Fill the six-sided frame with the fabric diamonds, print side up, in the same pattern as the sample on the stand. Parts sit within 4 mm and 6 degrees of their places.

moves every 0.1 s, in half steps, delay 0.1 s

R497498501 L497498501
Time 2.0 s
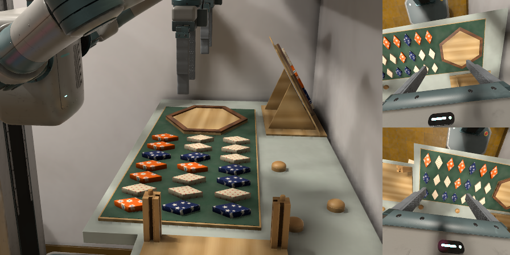C519 R497562506500600500510500600128e458510432 L511558603500600500510500600128e488504684

B499496497
B495487490
B490473480
B485460470
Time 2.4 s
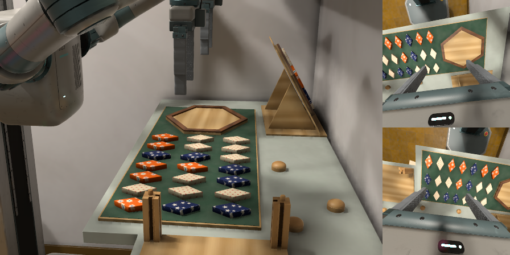C519 R495562502499600500512500599128e455509429 L511558599500600499511501599128e489504680

B481450462
B478444456
B477441454
B477441454
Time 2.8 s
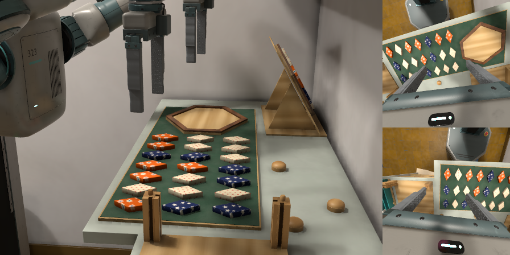C519 R475563469500600501523500597128e430510404 L502558563500600500523500597128e490503651

B478445457
B481451461
B485461469
B490473479
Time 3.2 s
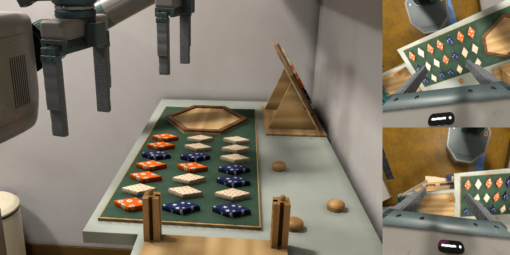C519 R451562438500600501534499594128e398510379 L488558528500600500534500594128e487504616

B496487490
hold
hold
hold
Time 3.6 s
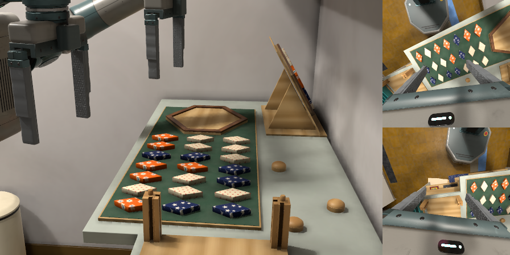C519 R445562432500600501537499593128e388509371 L485558521500600500536500593128e486504605

hold
hold
hold
hold
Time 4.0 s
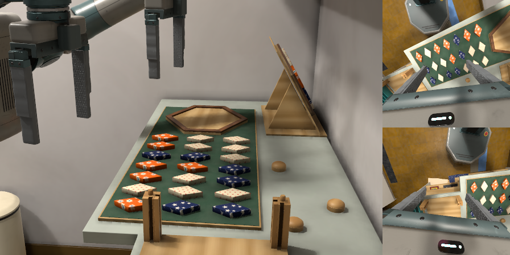C519 R445562432500600501537500593128e388510371 L485558521500600500536500593128e486504605

hold
hold
hold
hold
L506502506499492494500
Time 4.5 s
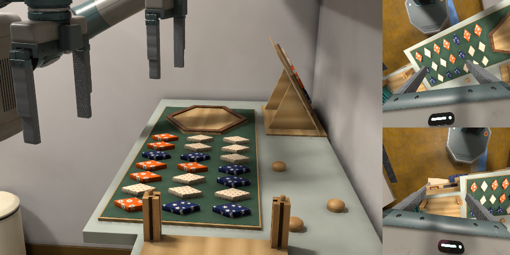C519 R446562432500600501537500593128e388510371 L486558521500600500536500593128e486504605

L517506511497484491500
L532512521494472484500
L543516529493464478500
L557522537492460476500
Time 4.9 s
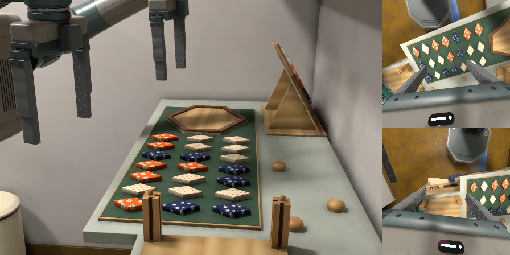C519 R446562432500600501537500593128e388510371 L489559523506600498527500596128e485504607

L565524543492458476500
L570524546492458476500e488516547
L572524547492458476500
L572520547493458474500
